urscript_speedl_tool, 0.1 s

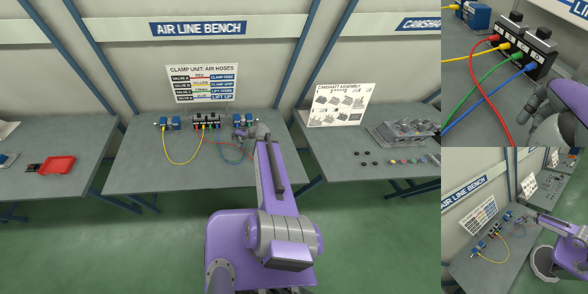R 91 776 564, -30 94 -18, -49 2 87, 13, tips 17 25 104, 17 70 105, 6 36 87, -9 32 79, -18 32 70. Base. Camera 855, 0 82 57, 100 0 0

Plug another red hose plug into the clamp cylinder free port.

speedl(in_tool([-0.075, -0.196, -0.018, 0.43, -0.39, -1.06]), a=5)
rq_move(220)
set_thumb([0.000, 0.000, 0.000])
set_index([0.000, 0.000, 0.000])
set_middle([0.000, 0.000, 0.000])
set_ring([0.000, 0.000, 0.000])
set_little([0.000, 0.000, 0.000])
set_base([0.000, 0.000, 0.00])
